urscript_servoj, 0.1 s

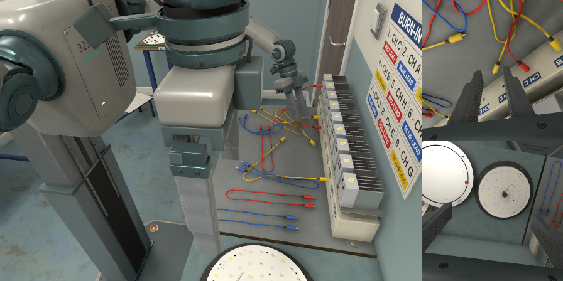R joints -22 133 31 121 -55 73 -135, 464 -330 473, 0 0 -100, 0 100 0, 128. L joints 65 66 -89 99 79 -45 -7, 616 392 102, 32 -27 -91, 65 76 0, 32. Torso joints 832. Base. Camera 521 -538 720, -22 75 -62, 97 21 -9
servoj([-0.3885, 2.3136, 0.5414, 2.1091, -0.9549, 1.2677, -2.3535]) # right
rq_move(0) # right
servoj([1.1368, 1.1494, -1.5561, 1.7238, 1.3803, -0.7916, -0.1164]) # left
rq_move(191) # left
set_torso([0.832])
set_base([0.000, 0.000, 0.0000])

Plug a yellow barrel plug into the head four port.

servoj([-0.3845, 2.3116, 0.5411, 2.1128, -0.9546, 1.2684, -2.3517]) # right
servoj([1.1217, 1.0126, -1.5446, 1.5681, 1.4234, -0.7826, -0.2141]) # left
set_base([0.000, 0.000, -0.0001])
